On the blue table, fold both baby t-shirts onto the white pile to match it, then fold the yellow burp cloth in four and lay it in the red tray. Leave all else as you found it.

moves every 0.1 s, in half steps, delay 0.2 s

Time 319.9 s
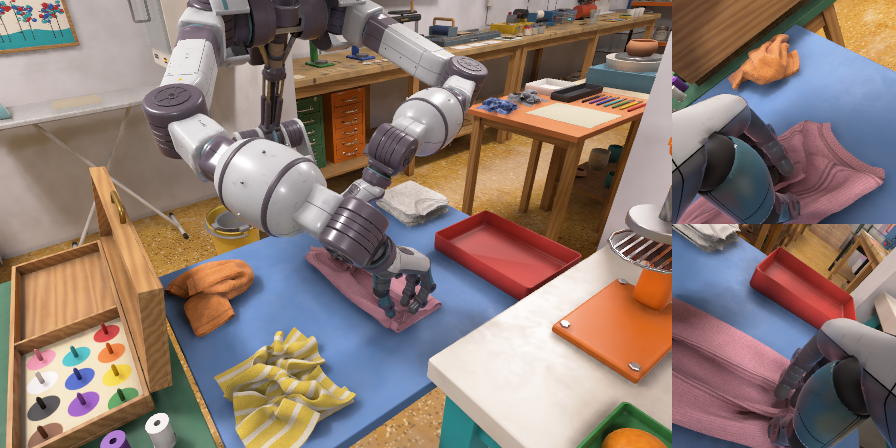C530 R527636406500600501585500553021t522537653i530579655m506580654e422555455 L503632455506600505588493546022t521463653i530421655m506421654e586565555

R511498508507500490500m500501500 L521498512508502489500i500499500m500499500e506476492
R513498509505500489500t500498500i500502500m500502500e499506502 L522496513508502489500t500503500i500498500m500498500e506474492
R513496509505500489500t500498500 L522496511509502491500e503480495
L514498508
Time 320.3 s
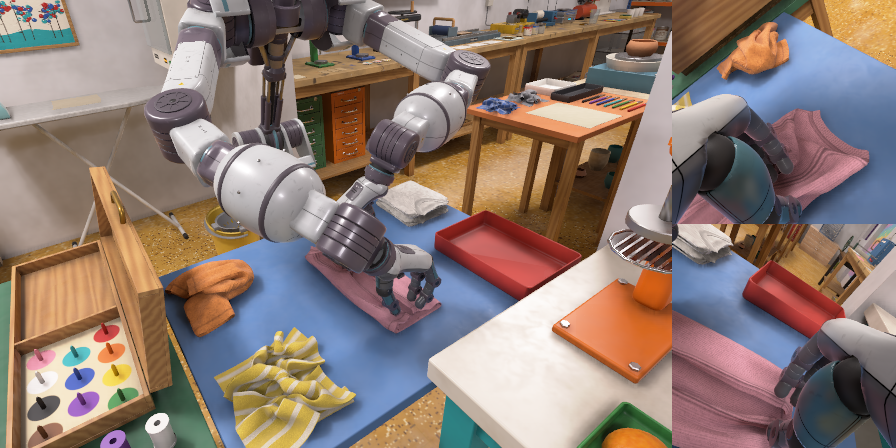C530 R530635408507600506584491553027t521534653i530582655m506582654e422558455 L507631458514599509588483544027t521466653i530418655m506418654e586561554

Rm500501500 L505500503i500499500
hold
hold
hold
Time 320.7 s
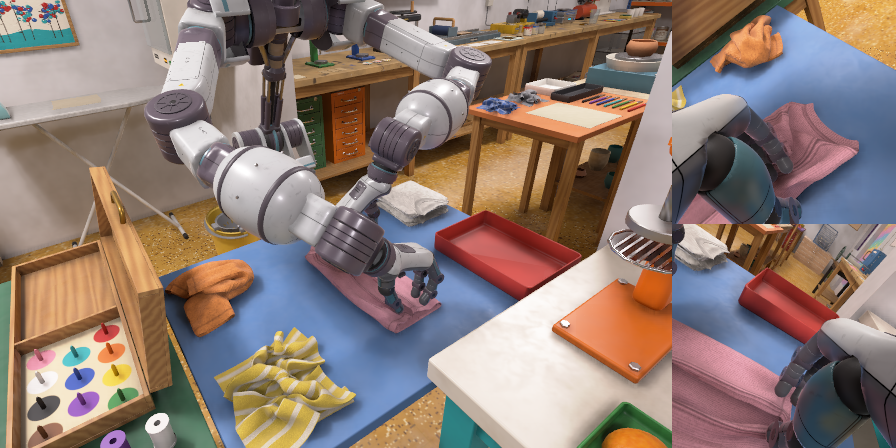C530 R531635409511599507584487552029t521533653i530583655m506583654e422558456 L510631459517598512588480542030t521467653i530417655m506417654e587559553

hold
R497486498t500499500i500502500m500501500 L505486503497500500500t500501500i500499500m500498500
R491470496t500498500m500502500 L511470508495498504500t500502500i500498500
R483456496498502503500t500497500i500503500m500503500 L518458513494496505500t500503500i500497500m500497500
R477454498t500498500m500501500 L522456518493494507500t500502500i500499500m500499500
R471454499499504504500t500498500i500502500m500502500 L522456521493492507500t500502500i500498500m500498500
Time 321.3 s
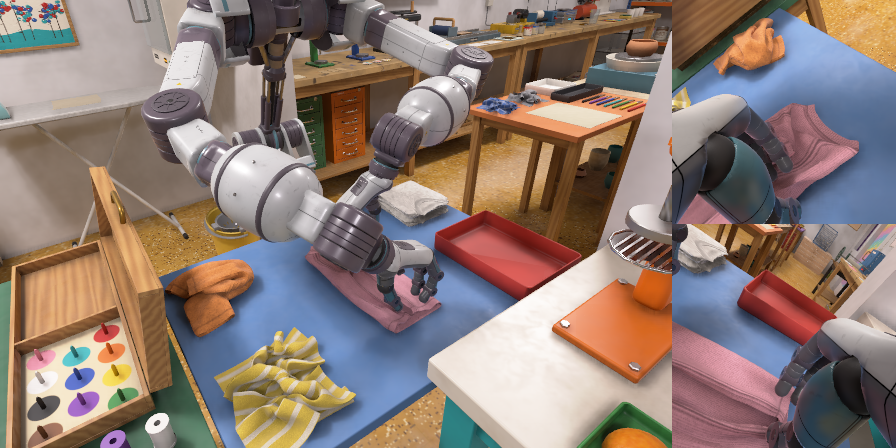C530 R531632408511599507584487553031t521532653i530584655m506584654e420557455 L511628460516598511588481543032t521468653i530416655m506416654e589558555

R463456496498506506500 L523462523494490508500
R457456499498508506500t500498500i500502500m500502500e443464491 L523464526494490508500t500502500i500498500m500498500e535486544
R449456503498508506500 L524464529495488507500
R441460507498508506500t500498500i500502500m500502500 L521466532495488507500t501502500i500498500m500498500
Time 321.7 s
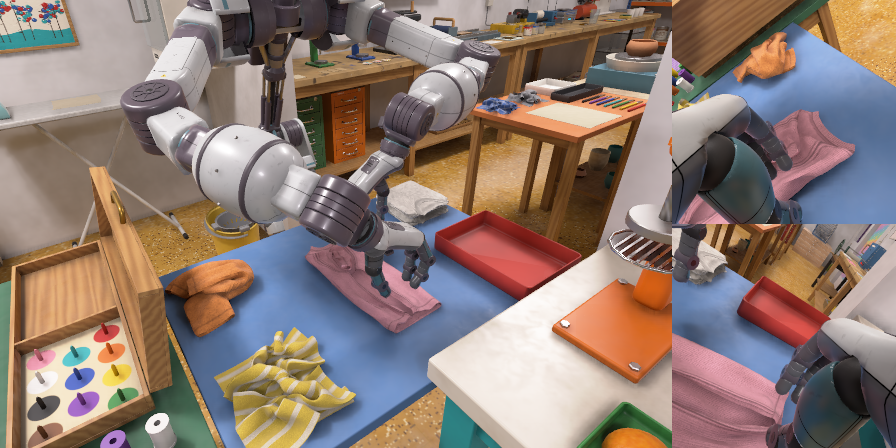C530 R524622407507600505586491550036t521530653i530586655m506587654e411552453 L515619464510599506586488549036t521470653i530414655m506414654e596556564

R440466509497508505500 L519472533495488507500
R439474511497508505500t501498500i500502500m500502500 L515480530495490507500t500502500i500498500m500498500
R443478511499508504500 L514488529497490508500
R450484509499506504500t500498500 L512494525498492506500t500502500
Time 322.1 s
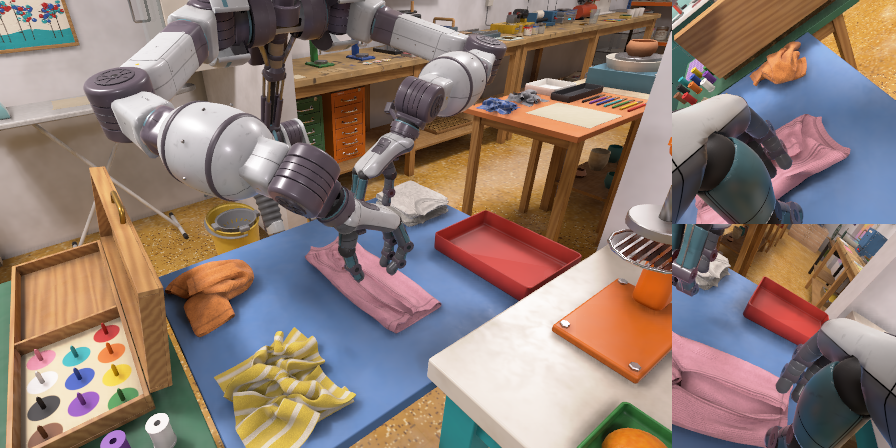C530 R512614408503600502589496544040t521528653i530589655m506589654e396545453 L520612470505600502582495557040t521472653i530411655m506412654e603554574

R460490508500504503500 L511496520498494503500m500499500
R477494505500502503500 L505498511
Re493490500
hold
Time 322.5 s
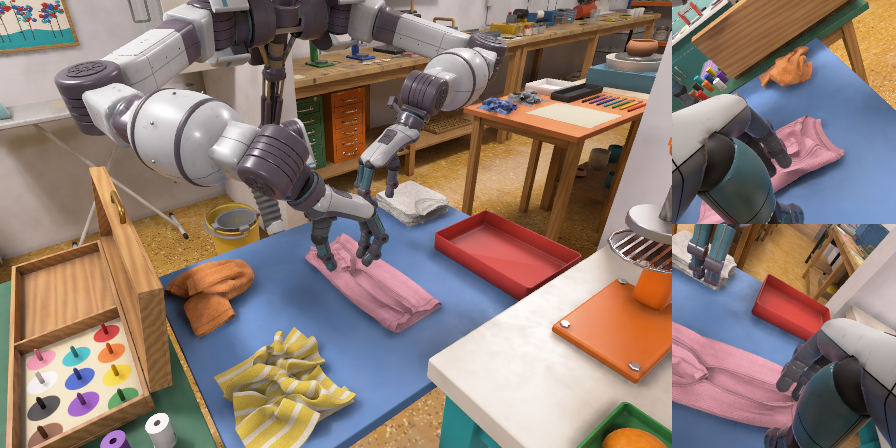C530 R502610410501600500592499540043t521526653i530590655m506590654e384542455 L522610476501600500579499562043t521474653i530410655m506410654e607554583

R501502498
hold
hold
R494500508501504498500 L498500503499494502500
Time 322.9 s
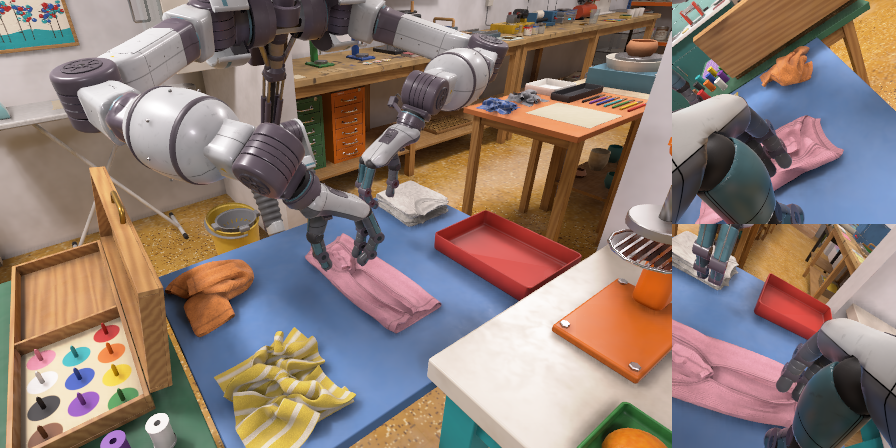C530 R500610410500600500592500540043t521526653i530590655m506590655e383541455 L522610476501600500578499562044t521474653i530410655m506410654e608555583

R488500516501510498500 L495500504500488503500m500501500
R484500523504514498500 L492500504499484504500
R482500526504518498500 L489500505499482504500e504500512
R480504528504520498500 L489504505499478504500
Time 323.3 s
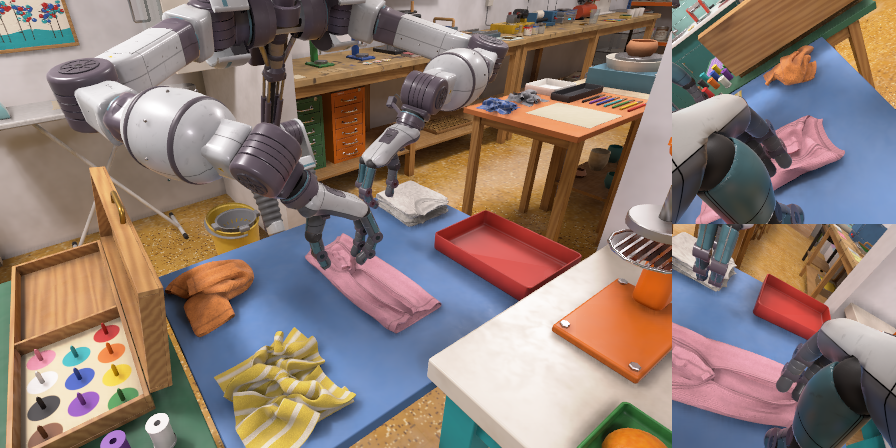C530 R500610412501600501593499537043t521526653i530590655m506590655e381541456 L522610476500600500576500565044t521474653i530410655m506410654e608555584

R479504529503520495500 L489504505499476504500
R476508534505522496500t500501500i500499500m500499500 L488510506498476506500t500499500i500501500
R476506534505524496500 L487506505498474506500m500501500
R475506536505526496500t500503500i500498500 L485508504498472506500t500497500i500502500
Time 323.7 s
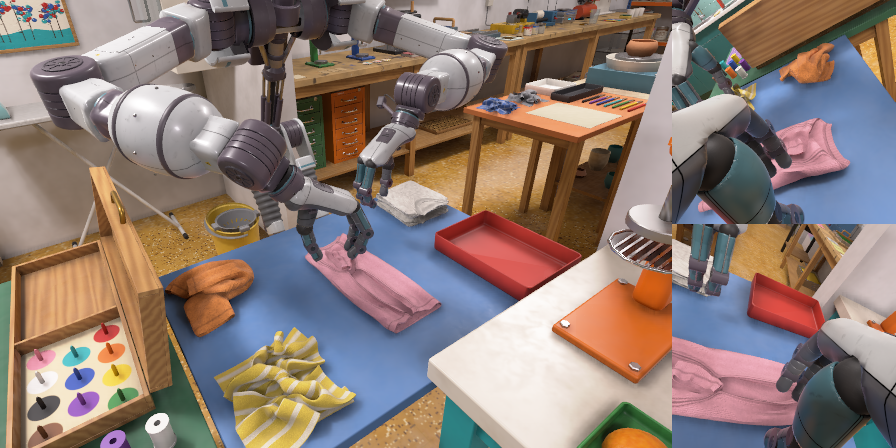C530 R495610418503600503597496523043t521526653i530590655m506590655e371540459 L519610477496600500565503576043t521474653i530410655m506411654e608556587

R475510536506528495500t500501500m500499500 L483510503498470506500t500499500i500501500
R476510537506530495500t500502500i500498500m500499500e448486525 L483512500498468506500t500498500i500502500m500501500
R476512537506530495500t500506499i499495499m500497499e451484524 L482514502498468506500i500501500
R476512537505530496500t500501500i500499500m500499500 L483516500498468506500
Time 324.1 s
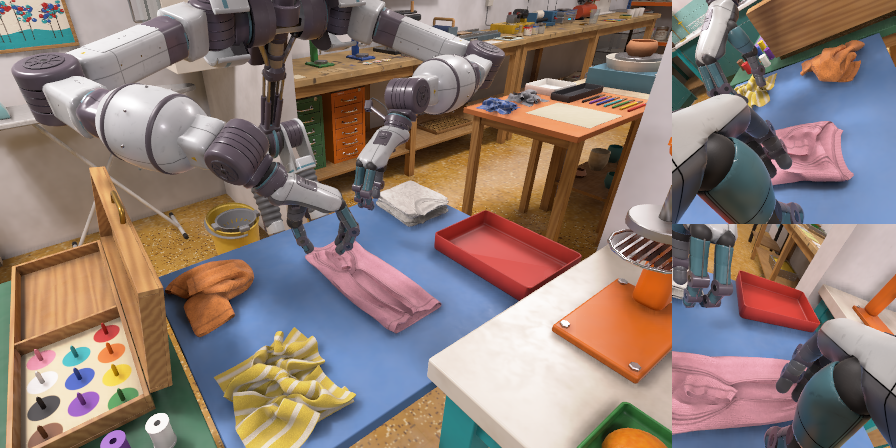C530 R490612426507600506600493504040t521528653i530588655m506589654e359539464 L516612478492600497547506588040t521472653i530412655m506411654e608561590

R476514537507530497500 L481516499497468508500m500501500
R477514535506530495500 L482516497495466507500e480542503
R479518534506530495500i500501500 L483518496498466506500
R481518533507530497500 L483518493500468507500
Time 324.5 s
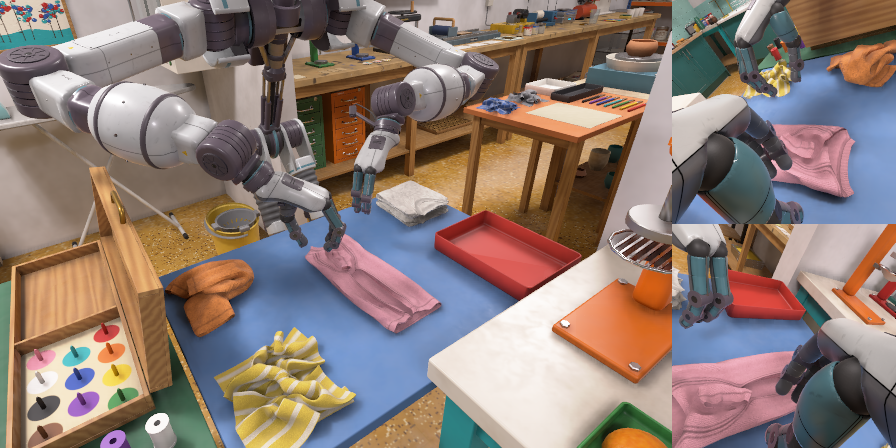C530 R486614434511599509598491481036t521530653i530586654m506587654e349536469 L512615478487599494524509597038t522471653i530413655m506412654e604570591

R487520532508530499500 L481518492501468506500
R491526533508528499500 L481522492504468505500
R496528534507528500500 L480524491503470507500
R499530533507528500500 L483526490503472507500
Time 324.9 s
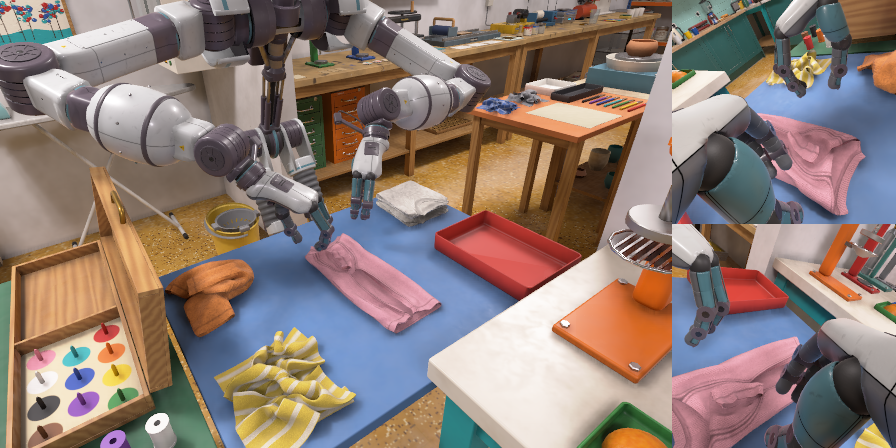C530 R482618441516598511591490459037t521529653i530587654m506587654e342535474 L509619476484598490499510599038t521471653i530413655m506413654e599579590

R500528532507526500500 L483526490502472504500
R504528530507524500500 L483526490502474504500e465534483
R503530527506522499500 L483526490502476504500e467530484
R504528525506520499500 L484524491502478504500e469528485
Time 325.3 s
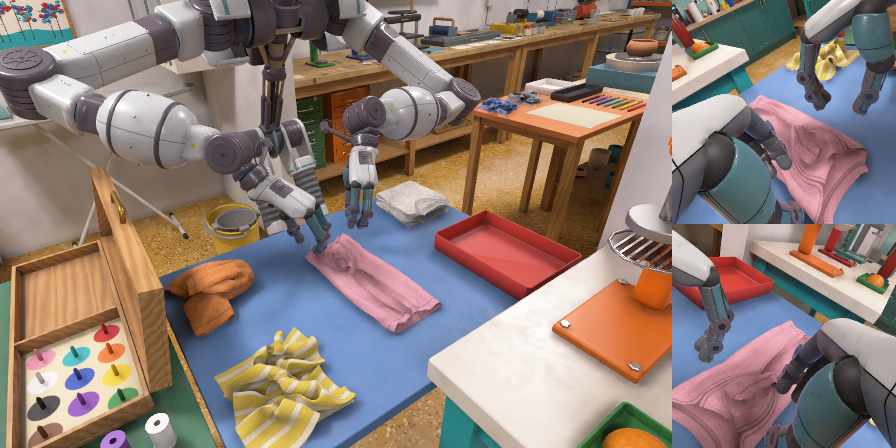C530 R481624448518597513581493442038t521529653i530587654m506587654e341539476 L505624474481597488477507597038t521471653i530413655m506413654e592589587

R504526522504518501500 L486522492502480504500
R505522521503516500500 L486518492502484504500
R504518515503514500500 L489514495500488503500
R501510508 L494508498500492500500
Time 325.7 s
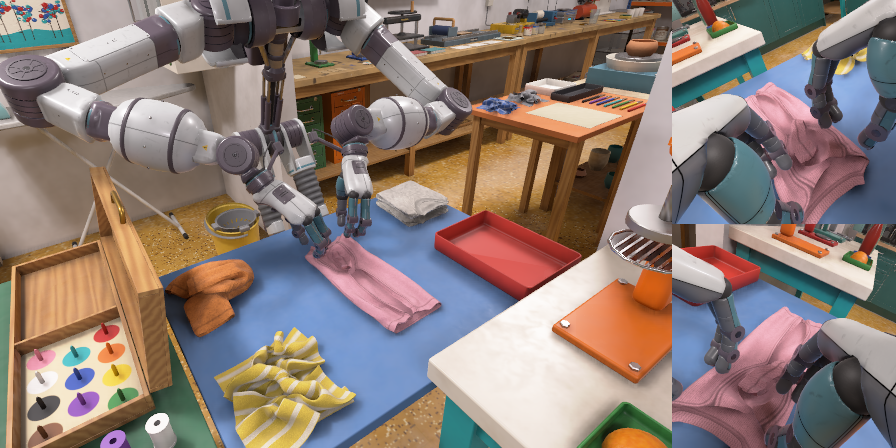C530 R482630454521597514571495430038t521529653i530587654m506587654e342543476 L501629472479597486461505592038t521471653i530413655m506413654e585595584

R500504503
L501500498500500500500
L500500500
L500500500
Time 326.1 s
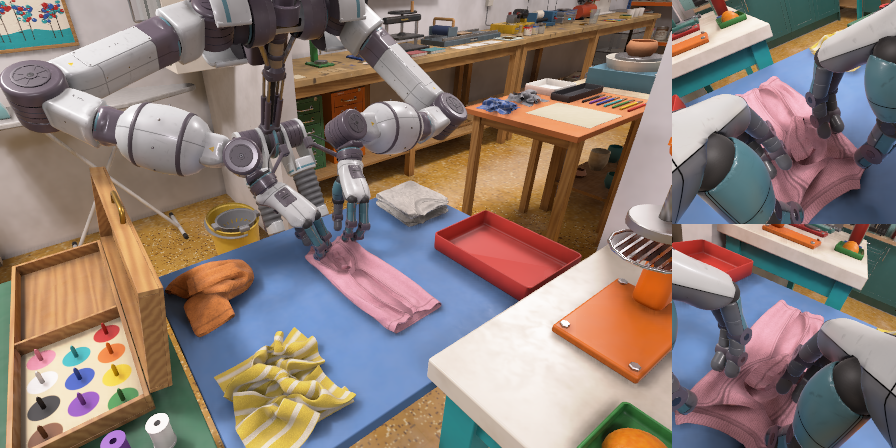C530 R483632456522596514566496425038t521529653i530587654m506587654e342545476 L500630471479597485456504589038t521471653i530413655m506413654e582598583

R503504500498502499500 L500504500497500498500
R503508500494502498500 L502508501495498497500
R503512500491502496500 L502512504493498495500
R504512498492502494500 L502512504492498494500
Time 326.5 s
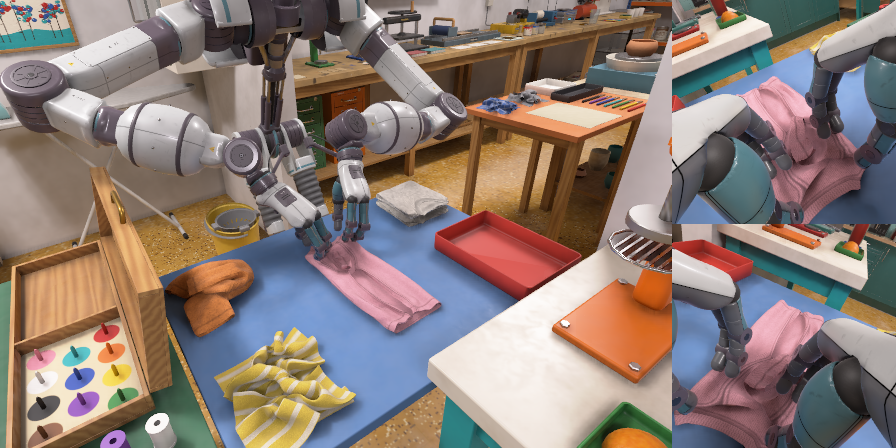C530 R483632456522596514566495425038t521529653i530587654m506587654e342545476 L500631471479597485456505590038t521471653i530413655m506413654e582598584

R504512498492504494500 L500512503492498494500
R504510498493502495500 L500510503493498495500
hold
R500502500498500499500 L500502500498500499500
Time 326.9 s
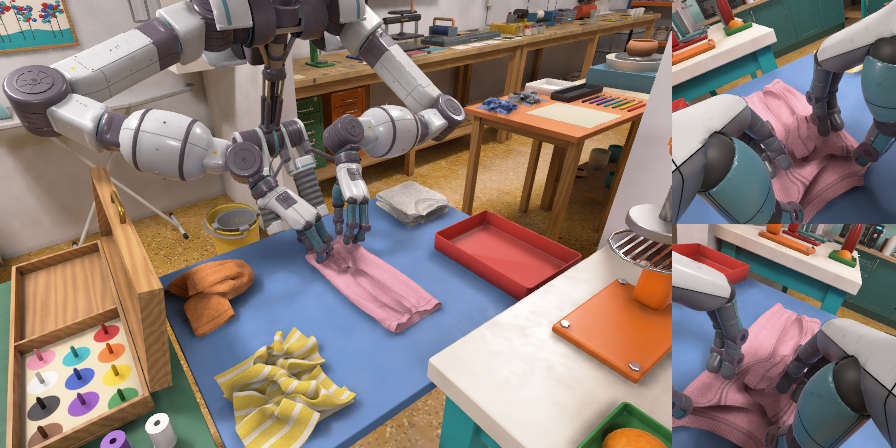C530 R484635455526596508564489424038t521529653i530587654m506587654e342548477 L500633471483596479455511588038t521471653i530413655m506413654e581600586

hold
hold
hold
R500502500 L500502500
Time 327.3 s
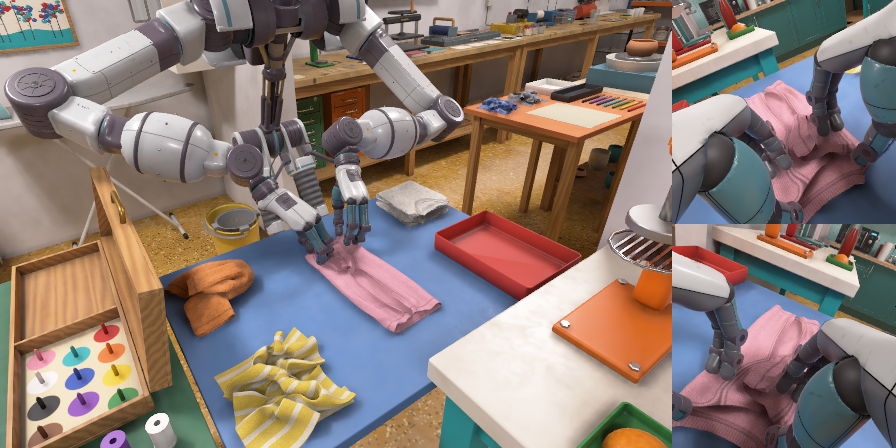C530 R484636455527596506564487424038t521529653i530587654m506587654e342549477 L500634472484596477455513588038t521471653i530413655m506413654e581601587

R500506500 L500504500
R503506500 L498506499
R503506500 L498506499
R503506500 L498506499
R500506500 L498506499
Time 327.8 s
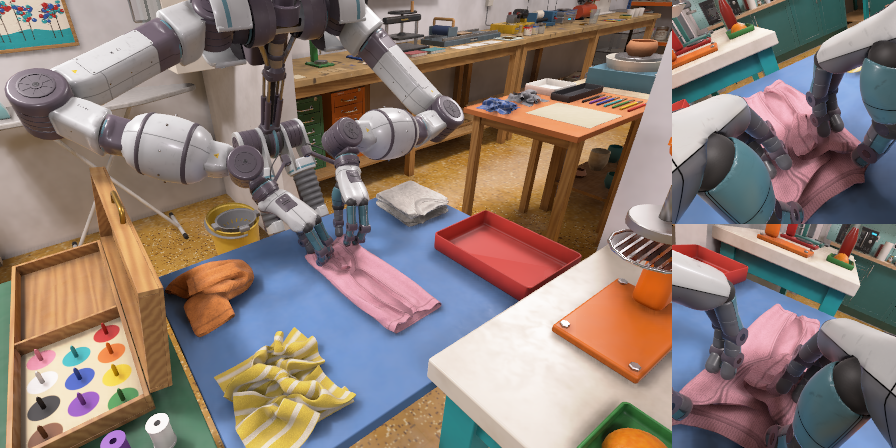C530 R484636455527596506564487424038t521529653i530587654m506587654e342550477 L500635471484596477455513588038t521471653i530413655m506413654e581601587

R500506500 L498506499
R500506500 L498506499
R502506501 L498506499
R503506500 L498506499
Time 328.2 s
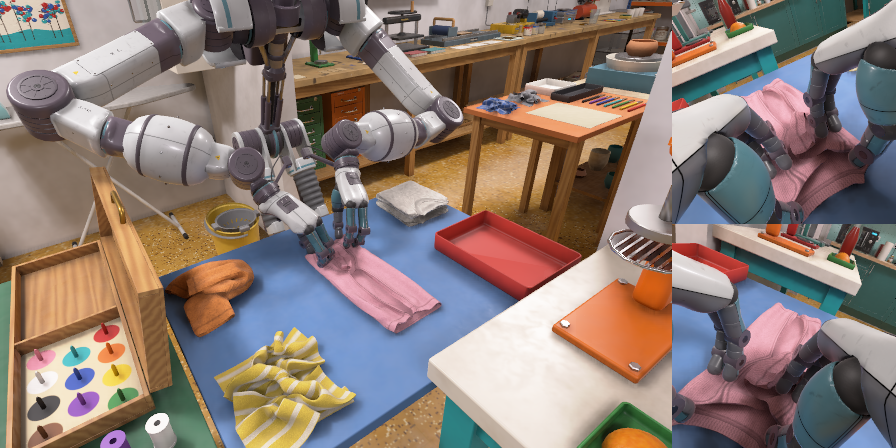C530 R485638455527596506564487424038t521529653i530587654m506587654e343550477 L500636471484596477454513588038t521471653i530413655m506413654e580602587

hold
L501506498
hold
Rt500499501
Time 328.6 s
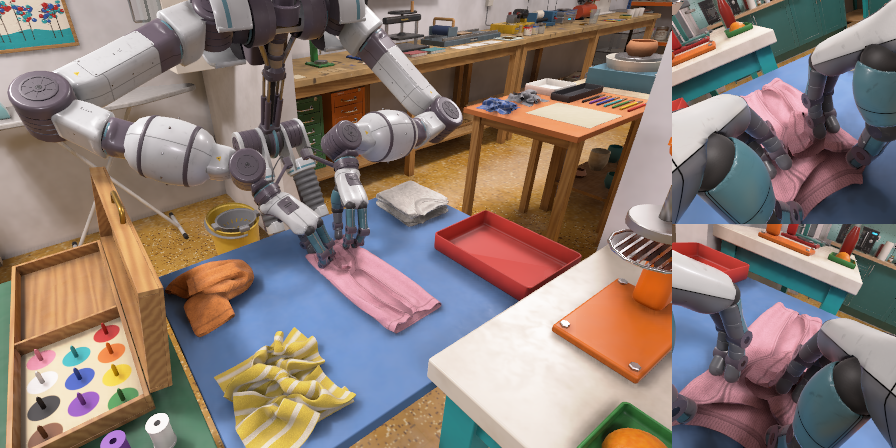C530 R485638455527596506564487424037t521529653i530587654m506587654e343551477 L500636471484596477455513588037t521471653i530413655m506413654e580602587

Rt500501500i500499500m500498500 Li500502500m500501500
R501506498t500504500i500497500 Lt500496500i500503500
R502506497t501515497i500490498m500495499 L503506495t501486497i500509498m500505499
R503506495t502527492i499483495m500491497 L505506493t502473492i499517495m500509497
R505504493t503533488i499479493m501488496 L503504492t503467489i499521493m500512496
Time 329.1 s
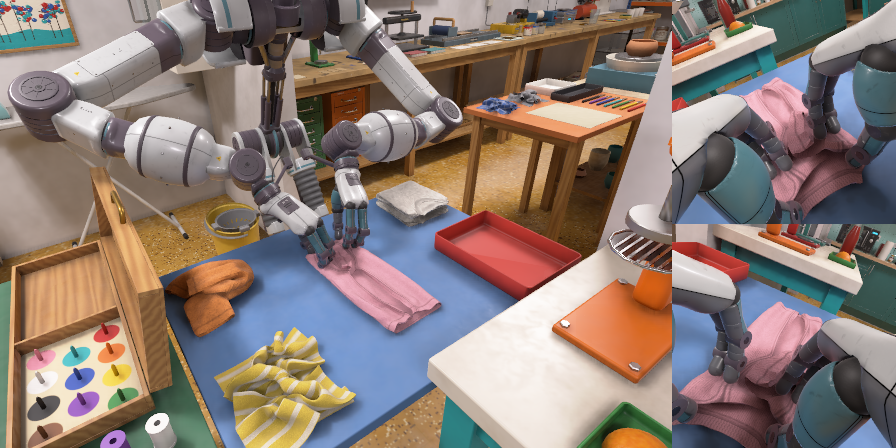C530 R485638455527596506564487424034t522531653i530585654m506586654e343551477 L500636471484596478455513588034t522469653i530415655m506414654e580602587

R505502496t503524491i500484495m501490497 L502502494i500516495m500511497
R505502496i500488497m500493499 L502502497i500511497m500508499
R505502496t502514495i500487496m500495499 L502504497t502485494i500513496m501506499
R505502496t502515494i499485495m500494499 L503504495t502485494i499514496m501506499
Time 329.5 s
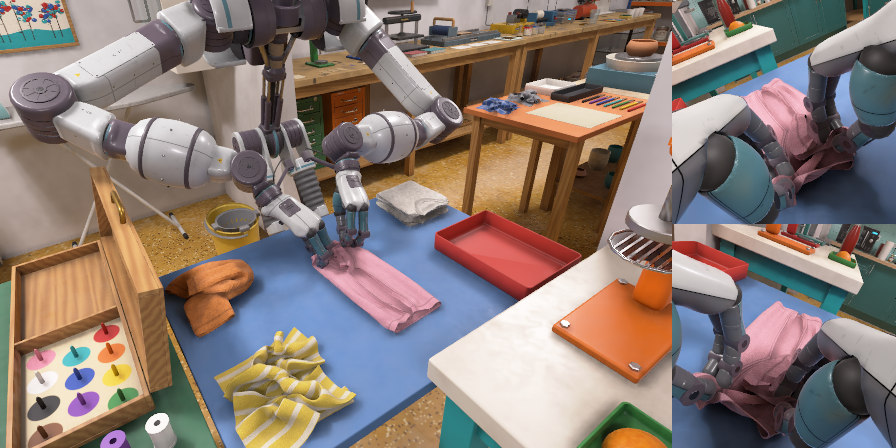C530 R486639454527596506564487424000t523553647i529572651m506575651e344551476 L500637470484596478455513588000t523447647i529428651m506424651e580602586

R503504495t502514495i499486496 L502504494t501486495
R503504495m500495500 L502504494t501485495m500505500
R503506495t502514495 L502504494t501486495
R503506495t502517493i500484494m500495499 L503504495t502484494i500516495m500504500
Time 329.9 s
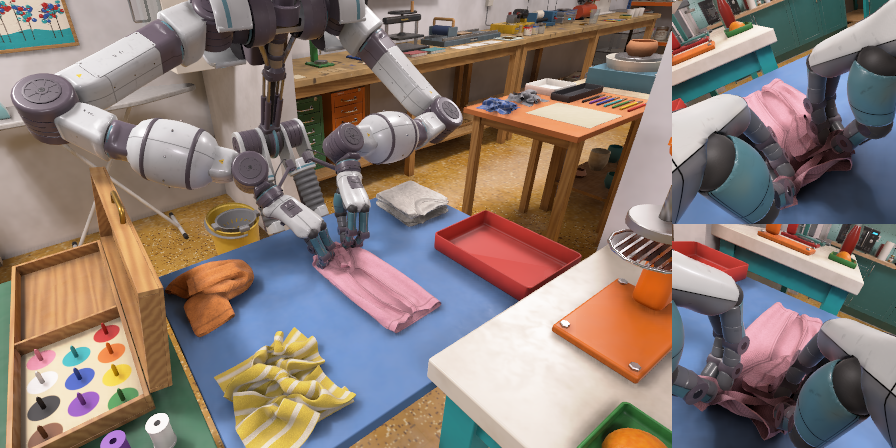C530 R487639453527596506564487424000t523553648i529572653m506571651e345552476 L501637469484596477455513588000t523447648i529429652m507430651e579602586

R503506495t502517493m500496499 L503506495t502483493i500517494m500505499
R505506493t503519492i500482493m500495499 L503506492t502480491i500518493m500505498
R505506493t503522491i500481493m500495499 L503506492t503477490i500520492m500506498
R503506492t503523490i500480492m501494498 L505506493
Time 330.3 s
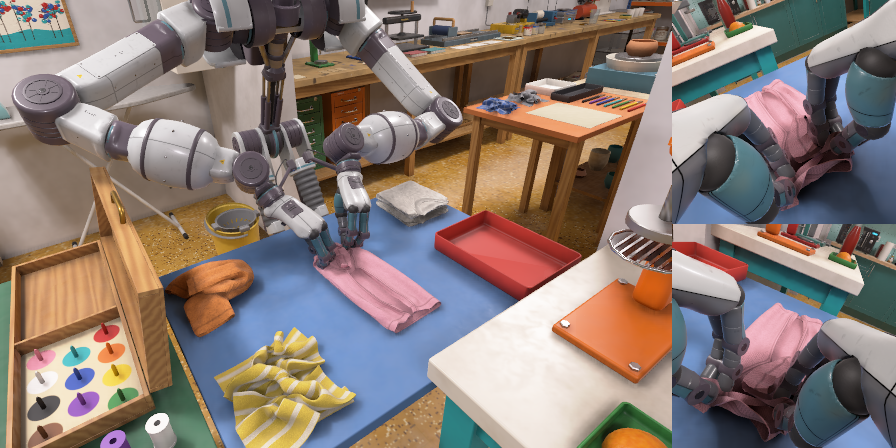C530 R488639453527596506564486424000t522553649i529571653m506569651e346552476 L501637468484596477455513588000t523447649i529429653m506432651e579602586

R503506492i500479492 L505506493m500506498
R503506492t503524489i499479491m501494498 L505506493t503476489i501521491m500507498
R503506495
Rt502525489i498479491m500494498 L503506495t503475489
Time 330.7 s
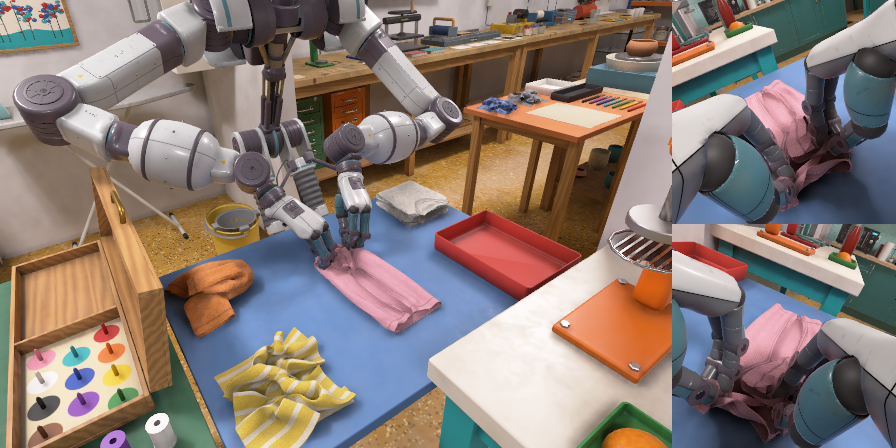C530 R488639452527596506564486424000t523553650i531570654m507568651e346553475 L502637467484596477455513588000t522447650i528429654m506433652e579601585

Li499522491
Rm500493498 Li499522491
Rt503525488i498478490 Lt503475488m501506497
Lt503474488i501523490m501507497
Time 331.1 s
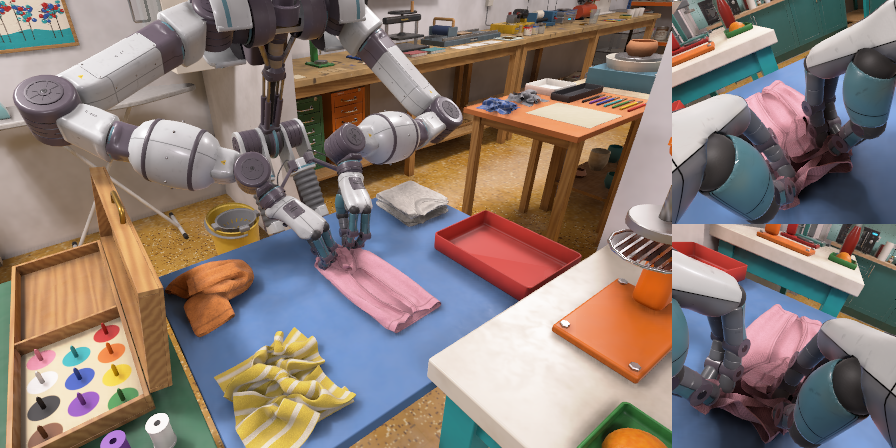C530 R488639452527596506564486424000t523553650i531571654m506567652e346553475 L502637467484596477455513588000t522447650i528429654m506434652e579601585

Rt503526488i499477490m500493497
hold
hold
hold
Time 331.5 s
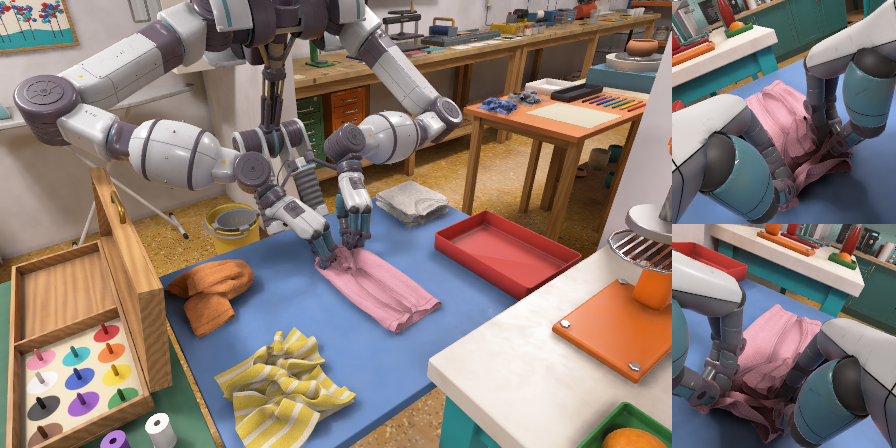C530 R489639452527596506564486424000t522553650i529571654m506567652e347553475 L502637467484596477455513588000t522447650i524429654m506434652e579601585

Rm501493497 L502504497
R501500496 L503498495
R502492494502500501500 L505488493502500501500
R505482493503500502500 L506476492503500502500
R506474492503500502500m500492497 L509468491
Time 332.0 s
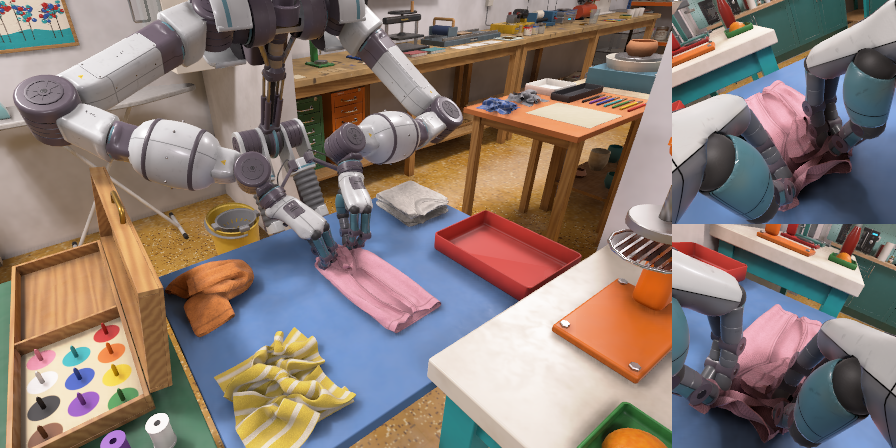C530 R488639452527596506564486424000t523554650i530571654m506567652e346553475 L502636467484596478455513588000t522447650i524429654m506434652e579601585

R507470490505500503500 L511466488503502502500
R508470489505498503500 L512464486505502503500e511476481
R510468485505498503500t503526488i498476490 L513462482505502503500e512472476
R510470483507498505500 L515464479507502505500e510472475
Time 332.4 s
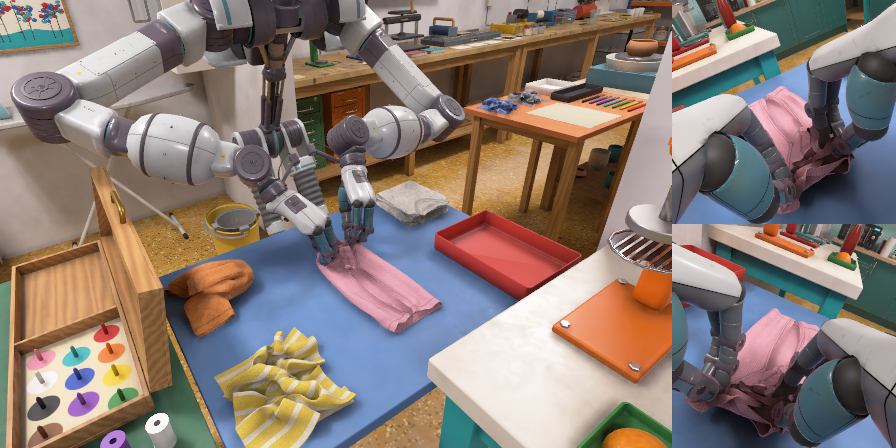C530 R490634450525596508564490424000t523554650i530571654m506566653e347550474 L504631465483596480455511589000t522447650i524429654m506434652e581599583

R515470479509498504500 L518464474507502505500e508472474
R517470475509498504500t505528487m501492496 L521462471508502506500
R518472474508498506500 L523466467508502506500
R520476472508496506500i505475490 L525472464508502506500
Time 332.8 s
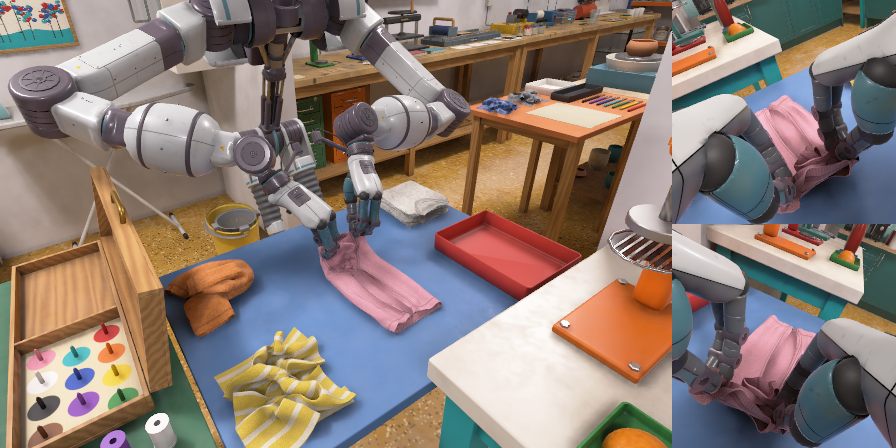C530 R492627446522597513566495425000t520553651i524571654m505566653e350547471 L507622460480597484456506589000t522447650i524429654m506434652e583593578

R519482469508496506500 L525478464508502506500
R519486469507498505500t505528487e528488481 L524482466507502505500
R521490471507498505500m501491496 L524486466507502505500
R521490471505498503500 L524488466505502503500e503476478
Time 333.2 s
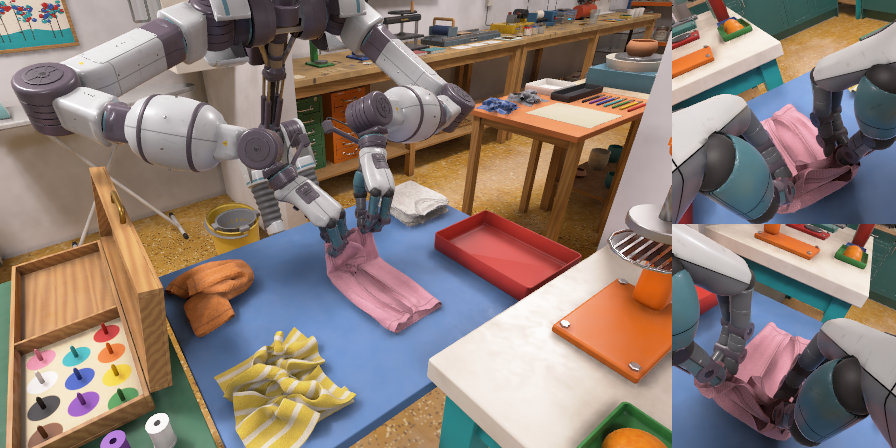C530 R496622441518596519567502426000t522553651i529570655m506566653e355545467 L512616453475596490457498590000t522447650i525429654m506434652e584588572

R520494472505500503500 L520492468505502503500
R516496474505500503500t503529486i499475489 L519494469503502502500
R515498479 L517496475503500502500
R511498481502498501500 L515498482503500502500
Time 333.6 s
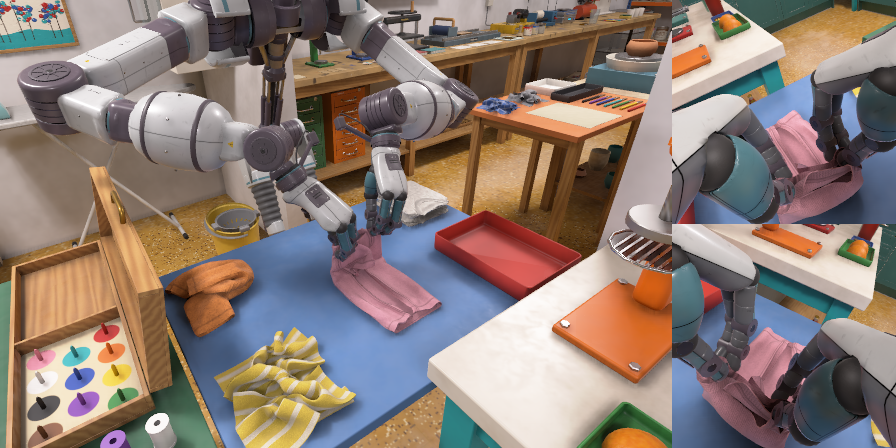C530 R500620434515596524568507427000t523553651i530570655m506565653e361543464 L516613446473596495459493591000t522447651i525430654m506434652e584583568

L508498489
R502500497
hold
hold
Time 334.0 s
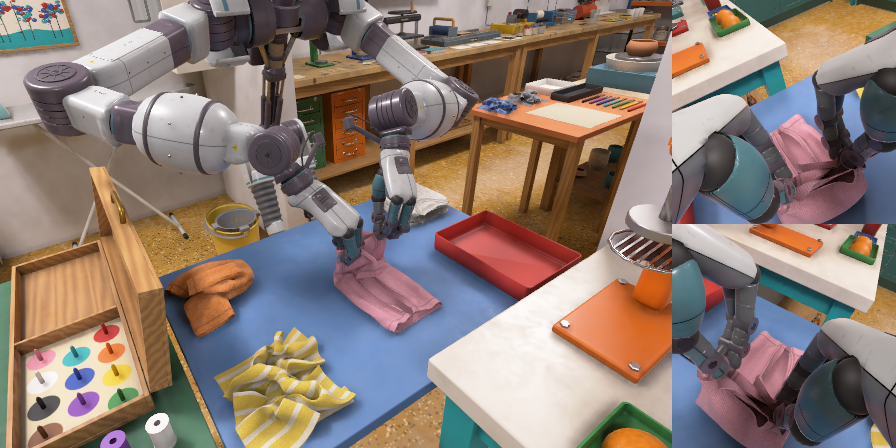C530 R502620431513596526569510428000t520553651i524570655m506565653e365544462 L519613442471596498459490591000t522447651i525430654m506434652e584581565

hold
R500500500
hold
hold
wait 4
